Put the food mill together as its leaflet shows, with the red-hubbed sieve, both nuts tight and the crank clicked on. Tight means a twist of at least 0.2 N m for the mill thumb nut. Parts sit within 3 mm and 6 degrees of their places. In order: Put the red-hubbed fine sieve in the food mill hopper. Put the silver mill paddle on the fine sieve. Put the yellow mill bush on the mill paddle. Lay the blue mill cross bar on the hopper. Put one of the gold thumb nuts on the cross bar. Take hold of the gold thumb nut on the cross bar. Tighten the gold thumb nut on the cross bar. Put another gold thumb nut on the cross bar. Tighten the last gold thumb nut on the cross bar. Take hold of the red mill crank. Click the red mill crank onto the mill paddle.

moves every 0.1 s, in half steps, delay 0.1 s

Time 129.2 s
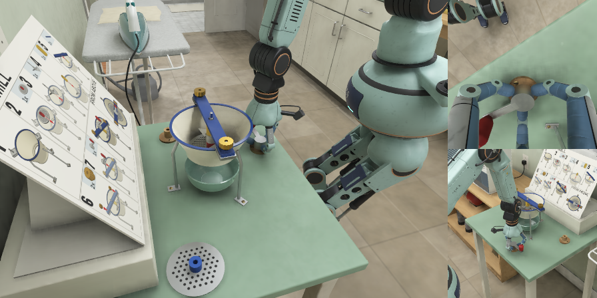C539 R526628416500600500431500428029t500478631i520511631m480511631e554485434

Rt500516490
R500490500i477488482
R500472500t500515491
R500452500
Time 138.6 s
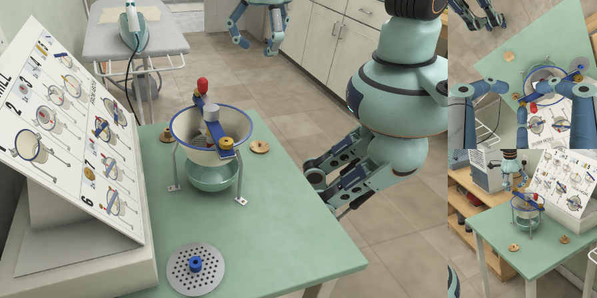C539 R518554399500600500429500429048t500468633i528515632m472516633e583457444

hold
hold
hold
hold
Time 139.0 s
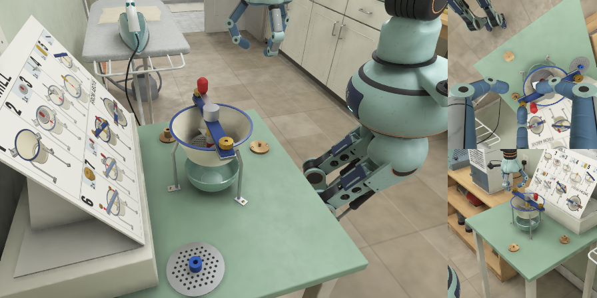C539 R518554399500600501429500429048t500468633i528515632m472516633e583457444

done
